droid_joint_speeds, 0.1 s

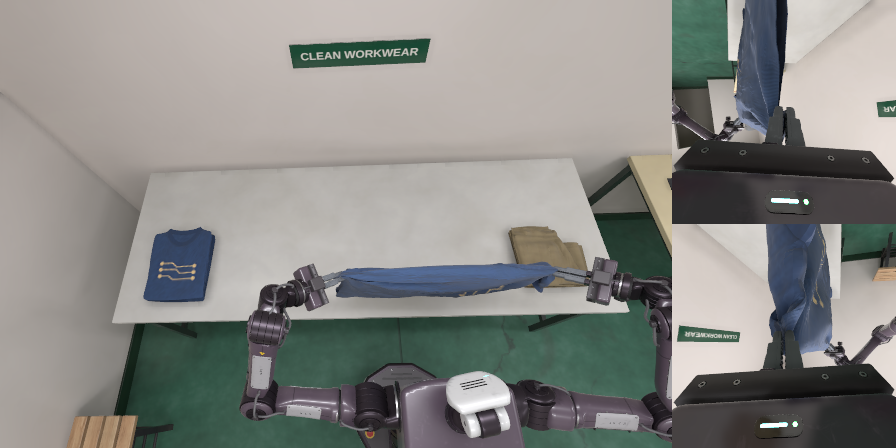R joints 42 103 6 104 -67 61 68, 397 -307 603, 43 78 -46, -90 37 -21, 3. L joints 145 85 -87 102 -84 53 63, 397 295 606, 42 -78 -46, 91 37 21, 3. Torso joints 759. Base. Camera 100 268 1554, 44 3 -90, -1 -100 -4

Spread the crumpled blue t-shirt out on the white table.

[0.04, -0.01, -0.01, 0.01, -0.03, 0.00, -0.01, 1.00, 0.01, 0.01, 0.01, 0.01, -0.01, 0.00, 0.01, 0.99, 0.000, 0.000, 0.000, 0.00]
